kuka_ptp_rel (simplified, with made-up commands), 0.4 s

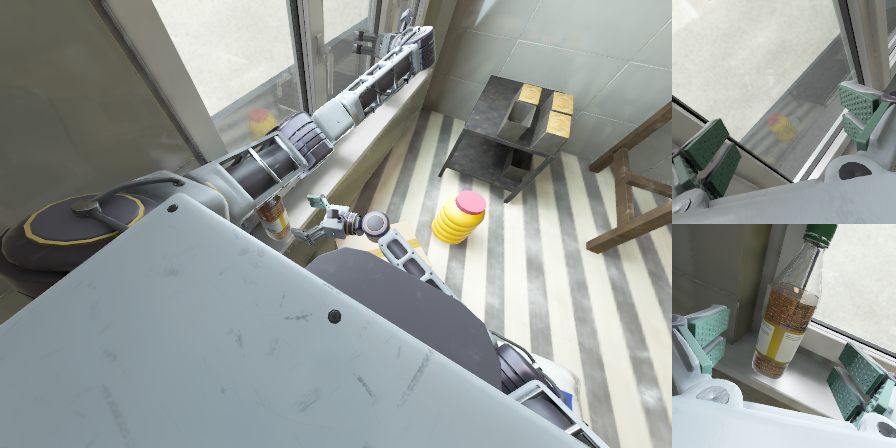R joints 30 3 -67 82 97 -41 105, 357 332 639, -24 95 -21, 97 25 2, 112. L joints 67 11 -35 45 -34 -78 57, 881 405 904, 52 81 -26, 78 -58 -26, 112. Torso joints 134. Camera 85 39 1205, 45 29 -84, 53 -85 0

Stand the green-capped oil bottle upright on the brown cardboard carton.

R: PTP_REL {A1 -0.21, A2 -0.15, A3 -0.55, A4 -1.30, A5 3.30, A6 1.84, A7 -2.06}
R: GRIP(112.0)
L: PTP_REL {A1 -0.10, A2 0.03, A3 -0.01, A4 0.08, A5 -0.02, A6 -0.01, A7 0.06}
SET_torso({t1 1.2})
